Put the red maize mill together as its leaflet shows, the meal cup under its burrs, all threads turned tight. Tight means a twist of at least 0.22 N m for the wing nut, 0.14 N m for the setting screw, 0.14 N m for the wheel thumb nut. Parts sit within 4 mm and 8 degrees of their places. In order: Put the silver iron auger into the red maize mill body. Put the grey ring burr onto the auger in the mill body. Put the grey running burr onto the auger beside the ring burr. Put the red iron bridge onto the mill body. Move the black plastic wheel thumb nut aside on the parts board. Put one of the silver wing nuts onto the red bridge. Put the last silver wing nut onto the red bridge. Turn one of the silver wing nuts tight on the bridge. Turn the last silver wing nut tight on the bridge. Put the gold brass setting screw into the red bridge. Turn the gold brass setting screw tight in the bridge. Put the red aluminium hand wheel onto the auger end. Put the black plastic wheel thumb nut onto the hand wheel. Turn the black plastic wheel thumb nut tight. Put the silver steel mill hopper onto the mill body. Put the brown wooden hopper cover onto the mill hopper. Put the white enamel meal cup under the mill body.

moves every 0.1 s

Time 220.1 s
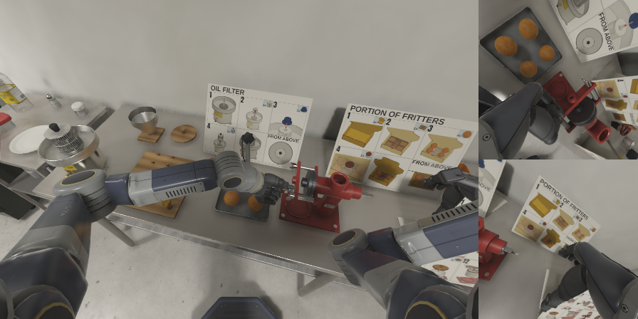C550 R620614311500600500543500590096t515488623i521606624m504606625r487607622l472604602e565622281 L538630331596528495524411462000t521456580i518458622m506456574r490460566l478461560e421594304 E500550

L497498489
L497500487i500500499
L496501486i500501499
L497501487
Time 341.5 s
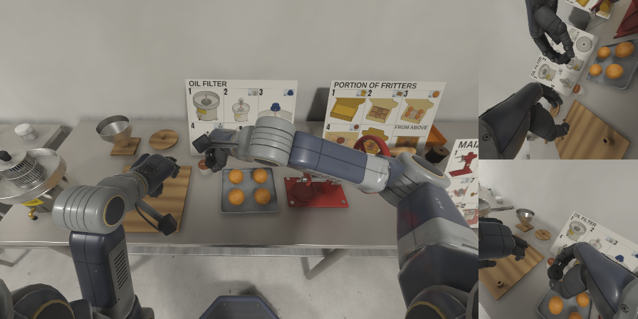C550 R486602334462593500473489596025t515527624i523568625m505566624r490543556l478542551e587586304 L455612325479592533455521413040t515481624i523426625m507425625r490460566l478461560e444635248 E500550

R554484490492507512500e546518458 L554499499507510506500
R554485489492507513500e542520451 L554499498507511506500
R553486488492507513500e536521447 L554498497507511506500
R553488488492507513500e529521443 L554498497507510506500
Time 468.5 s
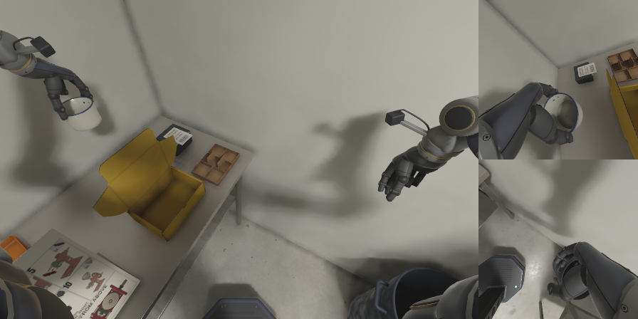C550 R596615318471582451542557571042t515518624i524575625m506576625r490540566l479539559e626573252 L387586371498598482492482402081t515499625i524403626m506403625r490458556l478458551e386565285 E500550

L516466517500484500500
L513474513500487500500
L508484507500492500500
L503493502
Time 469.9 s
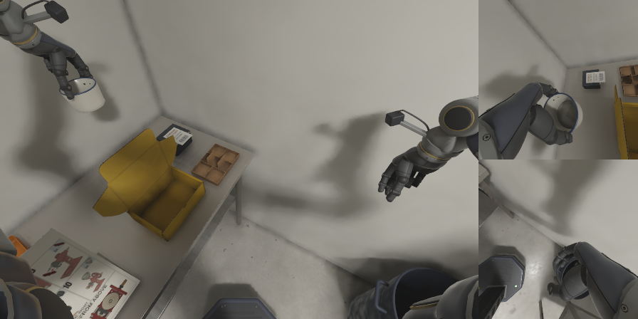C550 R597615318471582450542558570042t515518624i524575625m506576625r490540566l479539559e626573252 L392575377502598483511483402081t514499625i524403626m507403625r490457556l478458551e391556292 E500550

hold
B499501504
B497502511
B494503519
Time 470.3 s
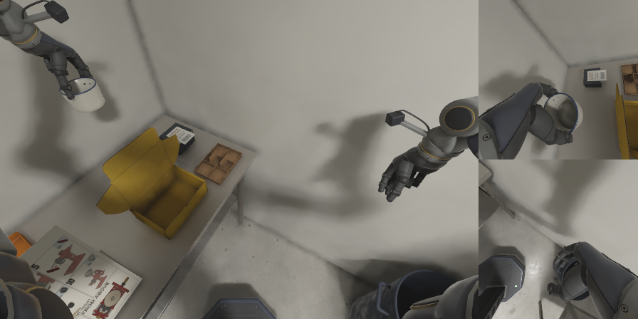C550 R596615318471582450541558570042t515518624i524575625m506576625r490540566l479539559e625573251 L392575377502598483511482402081t514499625i524403626m507403625r490457556l478458551e390556291 E500550

B492503527
B490505534
B488506541
B486506548
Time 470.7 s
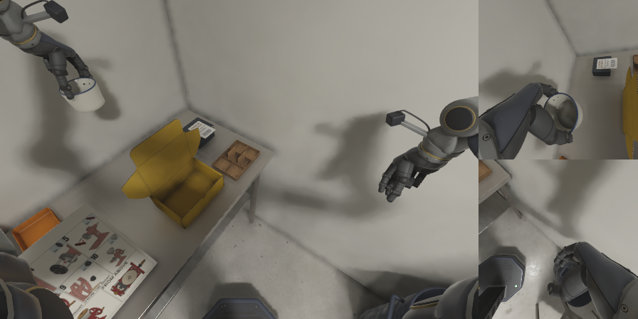C550 R597615318471582450542558570042t515518624i524575625m506576625r490540566l479539559e627573250 L392575377502598483511483402081t515499625i524403626m507403625r490457556l478458551e392556294 E500550

Lt504460495 B484507555
B483508560
B481509565
B480509570
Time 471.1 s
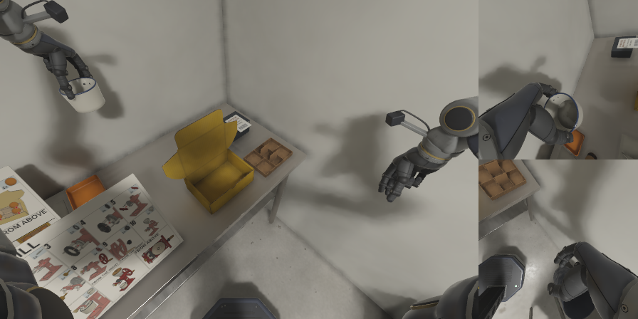C550 R597615318471582450541558570042t515518624i524575625m506576625r490540566l479539559e627573249 L392575377502598483511482402081t516499625i524403626m506403626r490457556l478458551e393556295 E500550

B479509574
B478509577
B476510579
B476510580
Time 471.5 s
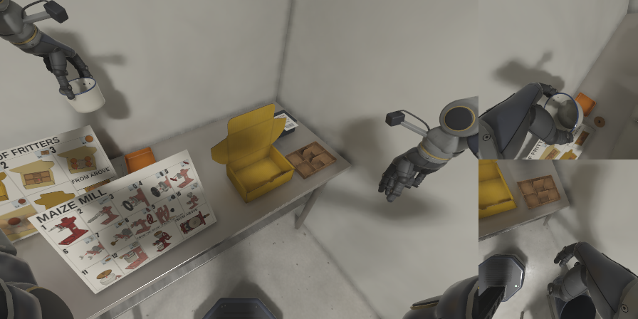C550 R597615318471582450541558570042t515518624i524575625m506576625r490540566l479539559e628573249 L392575377502598483511482402081t516499625i524403626m506403626r490457556l478458551e393556296 E500550

B476510581
B476510582
B476511582
B477510580
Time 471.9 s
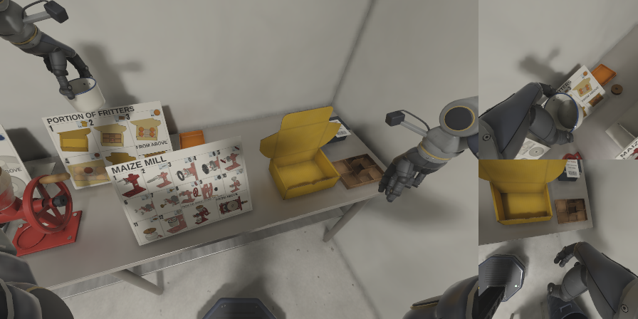C550 R597615318471582450542558570042t515518624i524575625m506576625r490540566l479539559e626573251 L392575377502598483511483402081t516499625i524403626m506403626r490457556l478458551e391556292 E500550

B478510578
B478509575
Lt501460495 B479509571
B480509567
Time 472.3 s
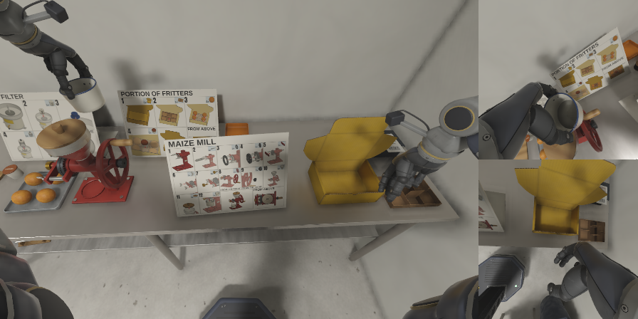C550 R597615318471582450542558570042t515518624i524575625m506576625r490540566l479539559e628573249 L392575377502598483511483402081t516499625i524403626m506403626r490457556l478458551e393556296 E500550

B482508562
B484507556
B486507550
B487506544
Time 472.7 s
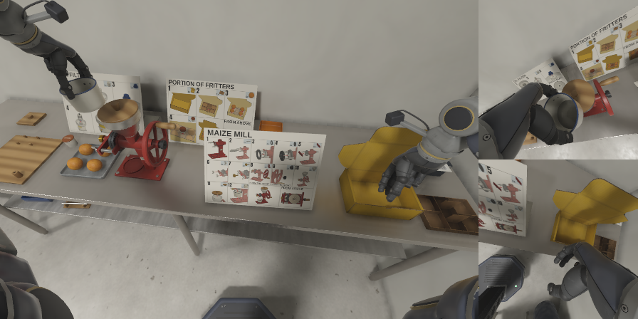C550 R597615318471582450542558570042t515518624i524575625m506576625r490540566l479539559e627573251 L392575377502598483511483402081t515499625i524403626m506403626r490457556l478458551e392556295 E500550

B489505537
B492504530
B494503522
B496502514
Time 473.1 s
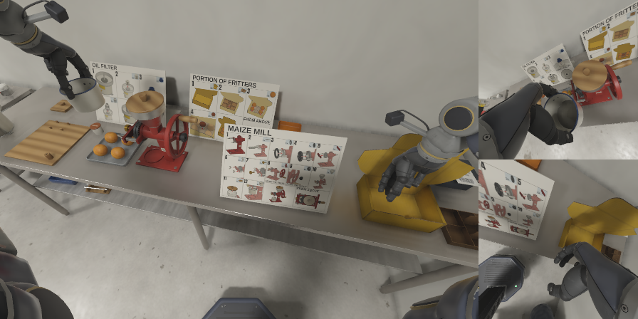C550 R597615318471582450542558570042t515518624i524575625m506576625r490540566l479539559e626573252 L392575377502598483511483402081t515499625i524403626m506403626r490457556l478458551e391556292 E500550

B498501506
hold
hold
R501501499 L501500498
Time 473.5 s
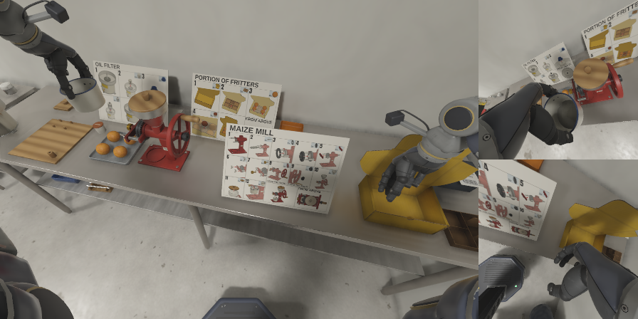C550 R597615318471582450542558570042t515518624i524575625m506576625r490540566l479539559e626573252 L392575377502598483511483402081t515499625i524403626m506403626r490457556l478458551e391556292 E500550

R500504498e500505502 L500504498e501505501
R499511498e500512502 L499510498e501511502
R499517498e500518502 L499517498e501517502
R500523499e499522502 L500522499e501522501
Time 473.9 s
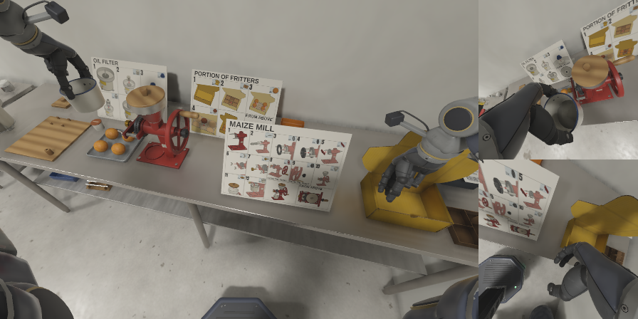C550 R597616318471582450542558570042t515518624i524575625m506576625r490540566l479539559e626572252 L392575377502598483511483402081t515499625i524403626m506403626r490457556l478458551e391555292 E500550

R500525499e499523501 L501524499e500524501
R500521499e499520501 L501521499e501520501
R500516499e500517502 L500516498e501516501
R500518499e500518502 L500517498e501518501
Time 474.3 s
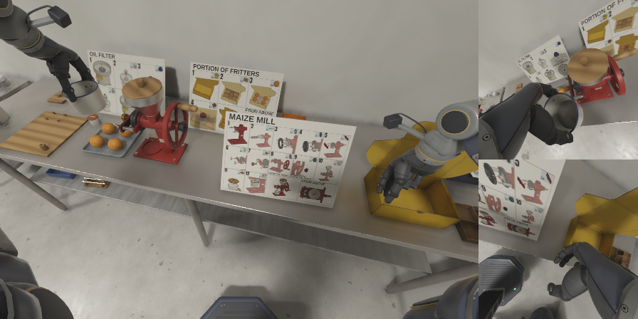C550 R597617318471582450542558570042t515518624i524575625m506576625r490540566l479539559e626573251 L392576377502598483511483402081t515499625i524403626m506403626r490457556l478458551e390556292 E500550

R500518498e500519502 L500517498e501519502
R500518499e500519502 L500518499e502519502
R500519499e500520502 L500519499e501520502
R500519499e500520502 L500519499e501519501
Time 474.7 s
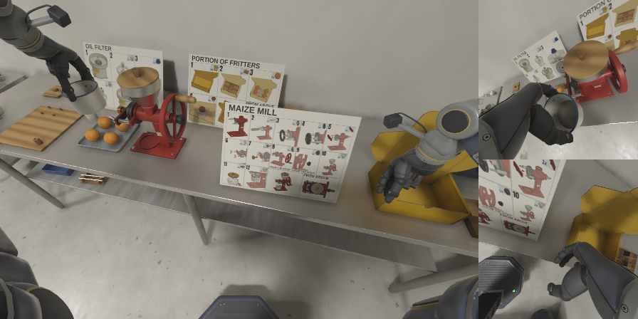C550 R597617318471582450542558570042t515518624i524575625m506576625r490540566l479539559e626574252 L392576377502598483511483402081t515499625i524403626m506403626r490457556l478458551e390557292 E500550

R500521499e500521502 L500520498e501520501
R500521499e500521502 L500520498e501521501
R500518499e500520502 L500518498e502520502
R500513499e500517502 L500512499e503515503
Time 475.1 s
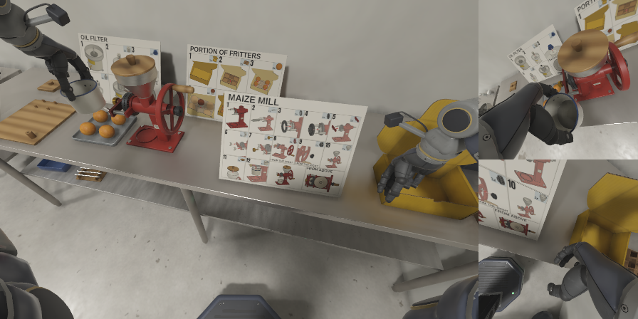C550 R597616318471582450542558570042t515518624i524575625m506576625r490540566l479539559e626573252 L392576377502598483511483402081t515499625i524403626m506403626r490457556l478458551e390556292 E500550

R500507499e500510502 L501506499
hold
hold
hold
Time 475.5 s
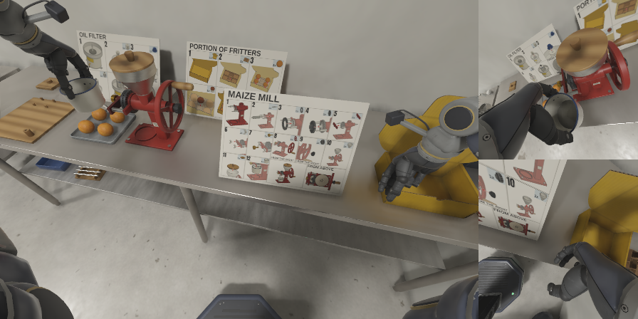C550 R597615318471582450542558570042t515518624i524575625m506576625r490540566l479539559e626574252 L392575377502598483511483402081t515499625i524403626m506403626r490457556l478458551e391556292 E500550

hold
L500502498
L501515496500499500500
L503530493500497500500
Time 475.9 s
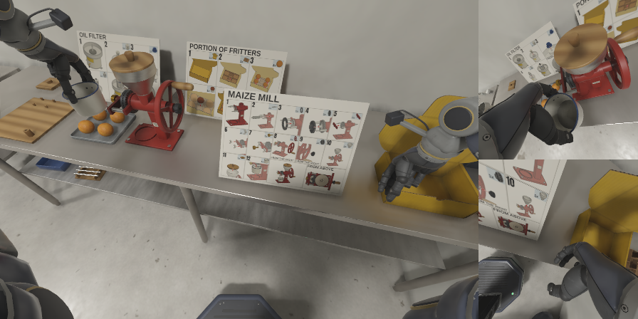C550 R597615318471582450542558570042t515518624i524575625m506576625r490540566l479539559e626574252 L393580376502598483512483402081t515499625i524403626m506403626r490457556l478458551e390558291 E500550

L505543489500496500500
L505549486500496500500e490534481
L506552487500496500500
L506553490500495500500t500460495
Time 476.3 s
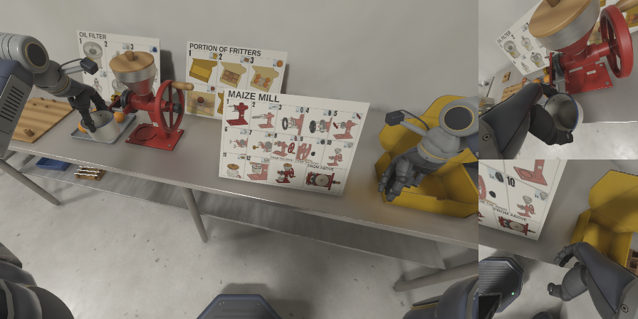C550 R597615318471582450542558570042t515518624i524575625m506576625r490540566l479539559e626574252 L395601372503598483519483403081t515499625i524403626m506403626r490457556l478458551e386573284 E500550

L506553496500495499500
L504552503500496499500e506526495
L500546514500496500500e510516506
L496539523500496501500e514508516
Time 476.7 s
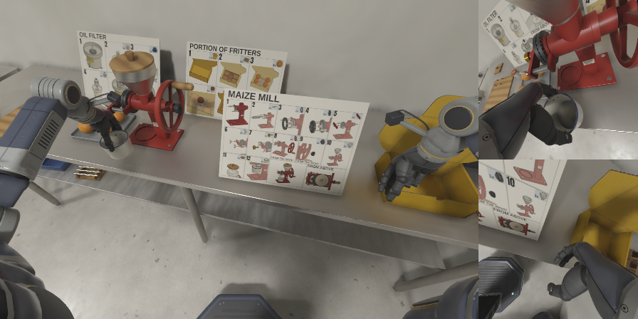C550 R597615318471582450542558570042t515518624i524575625m506576625r490540566l479539559e626574252 L396623376505598483525482405081t513499624i524403626m506403626r490457556l478458551e389585282 E500550

L496530520500497500500t503460495
L497521512501498500500
L498509504
hold
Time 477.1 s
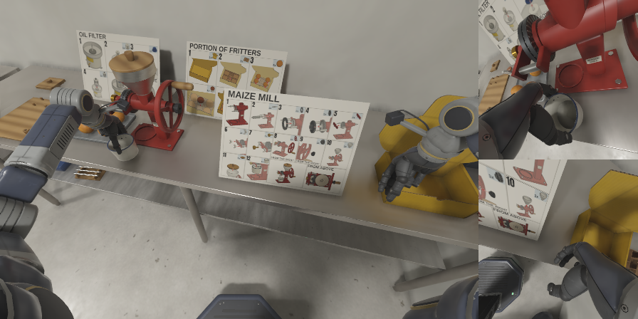C550 R597615318471582450542558570042t515518624i524575625m506576625r490540566l479539559e626574252 L395631380505598483527482405081t513499624i524403626m506403626r490457556l478458551e392587286 E500550

L500499499t504460496
hold
hold
L501504499500500501500
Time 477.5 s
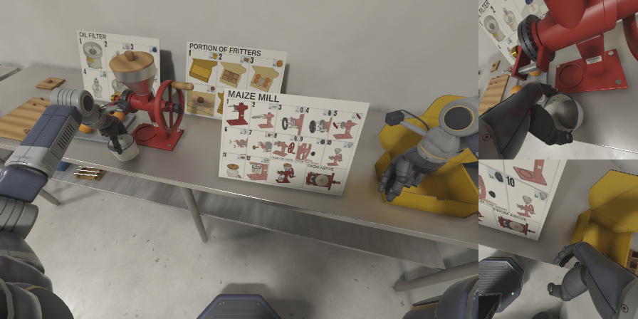C550 R597615318471582450542558570042t515518624i524575625m506576625r490540566l479539559e626574252 L395632380505599483527483405081t515500624i524403626m506403626r490457556l478458551e392587286 E500550

L501510499
L502512500
L501510500
L501506499
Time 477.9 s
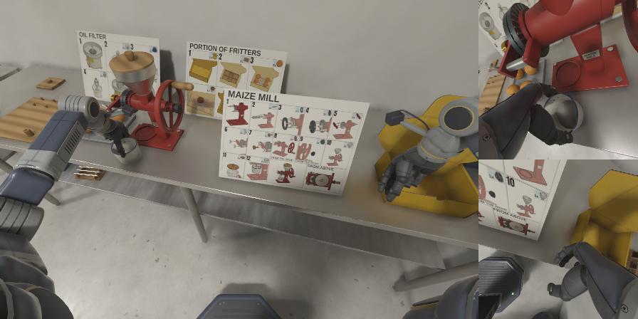C550 R597615318471582450542558570042t515518624i524575625m506576625r490540566l479539559e626574252 L396637381504599483527483405081t515500624i524403626m506403626r490457556l478458551e394589286 E500550

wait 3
Lt502479500i498511501m500510500
Lt500499500i500500501m500500501
Lt500501500i500498500m500499500
Lt500502500i500498500m500497500
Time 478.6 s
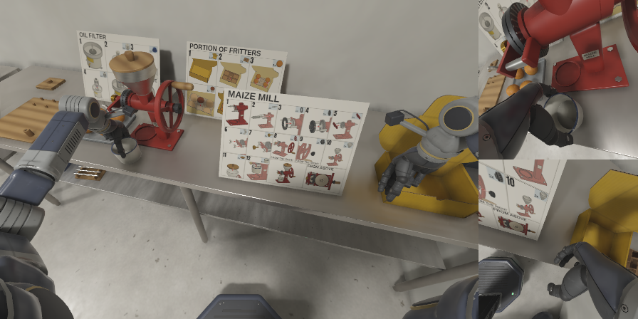C550 R597615318471582450542558570042t515518624i524575625m506576625r490540566l479539559e626574252 L396637381504599483527483405086t515502624i524401626m506401626r490457556l478458551e394589286 E500550

Lt500503500i500497500m500497500
Lt500509499i500495499m500493500r500501502l500501501
Lt500509499i500494499r500500504l501503503
Li500496498r500501504l500501504
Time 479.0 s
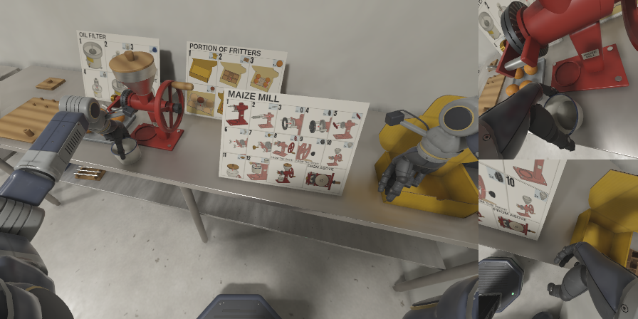C550 R597615318471582450542558570042t515518624i524575625m506576625r490540566l479539559e626574252 L396637381504599483528483405096t515512623i524395625m506395626r490457559l478460553e394589286 E500550

Li500497499r500503504l501501503
Li500499500r500502504l501500505
Li500501501r500501505
Lr500499503l500500504
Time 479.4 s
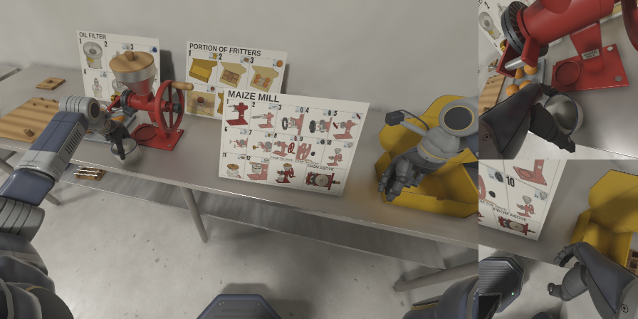C550 R597615318471582450542558570042t515518624i524575625m506576625r490540566l479539559e626574252 L396637381504599483528483405096t515512623i524394624m506394626r490460564l479461558e394589286 E500550

Lr500500502
Lr500500501
hold
hold
L499500499
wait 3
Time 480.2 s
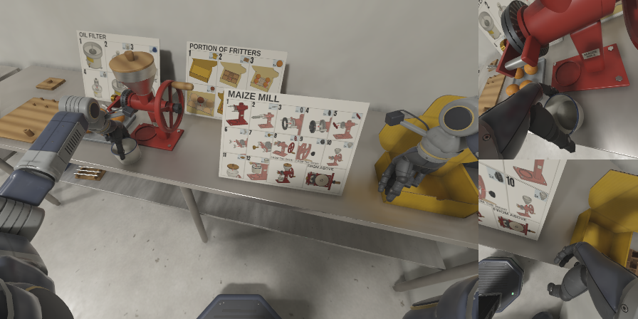C550 R597615318471582450542558570042t515518624i524575625m506576625r490540566l479539559e626574252 L395637381504599483528483405096t515512623i524394624m506394626r490460566l478461560e394589286 E500550

L500485499
L499473498501499499500
L497477495505495496500
L495487491509492492500
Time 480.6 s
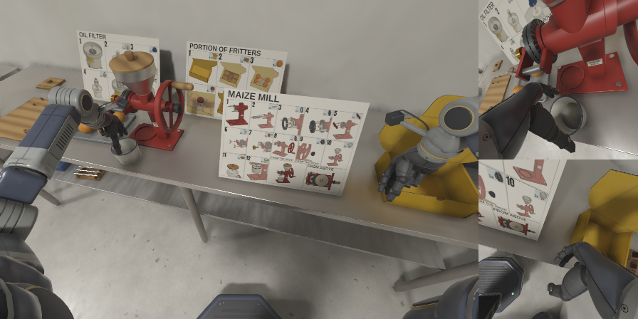C550 R596615318471582450542558570042t515518624i524575625m506576625r490540566l479539559e626574252 L395629380507599487530485406096t515512623i524394624m506394626r490460566l478461560e392588285 E500550

L493494488511490489500e491515474
L492496487511489489500
L493497487511489489500
L493498487512489489500
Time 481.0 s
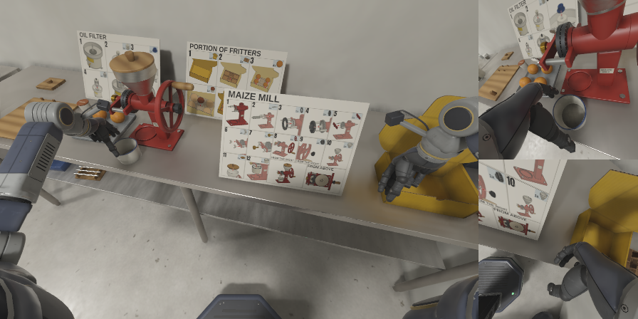C550 R597615318471582450542558570042t515518624i524575625m506576625r490540566l479539559e626574252 L393627376524597506543495410096t515512623i524394624m506394626r490460566l478461560e389596273 E500550

L493499486512489489500
L492499486511489489500
L492500486511489489500
L493500486511489489500
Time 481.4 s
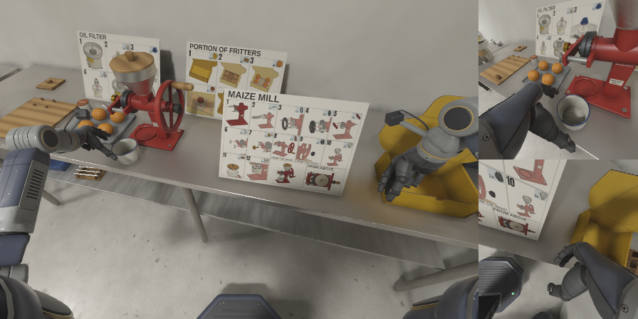C550 R597615319471582450542558570042t515518624i524575625m506576625r490540566l479539559e626574252 L390627371536589528558502419096t515512623i524394624m506394626r490460566l478461560e392607261 E500550

L494500487512489490500
L494500487512489490500
L494500486511489489500e518520479
L494500486511490489500
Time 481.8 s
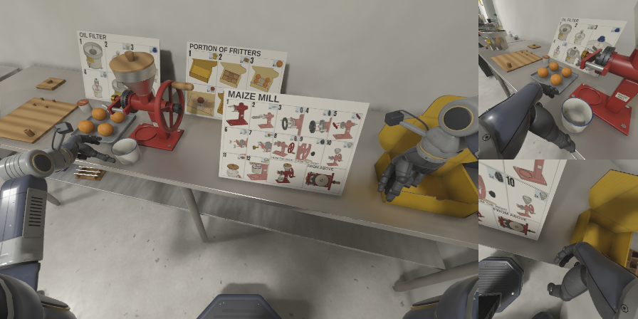C550 R597615319471582450542558570042t515518624i524575625m506576625r490540566l479539559e626574252 L387626367543577547570505429096t515512623i524394624m506394626r490460566l478461560e400617251 E500550

L494501486512490489500
L494501487512489489500
L495501487511489490500
L495502488510490490500
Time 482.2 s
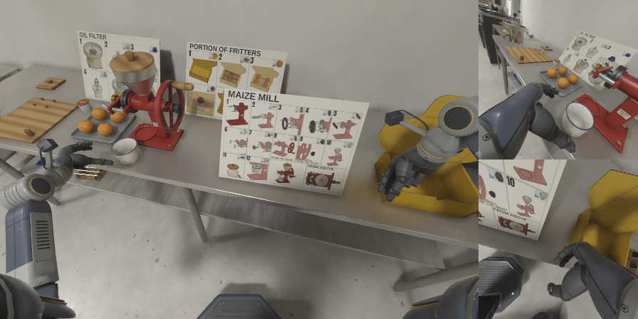C550 R597615319471582450542558570042t515518624i524575625m506576625r490540566l479539559e626574252 L385626362544558568583503444096t515512623i524394624m506394626r490460566l478461560e412626244 E500550

L497503491508492492500
L498503495506494494500
L500502498504497497500
hold
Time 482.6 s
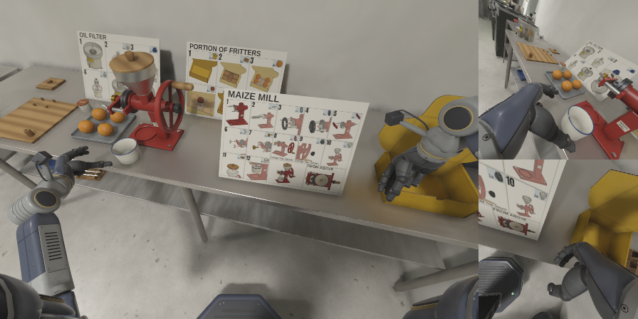C550 R597615319471582450542558570042t515518624i524575625m506576625r490540566l479539559e626574253 L384627360543547577588500452096t515512623i524394624m506394626r490460566l478461560e420630242 E500550

L500500499
hold
L501500500
L505505509
L510511519
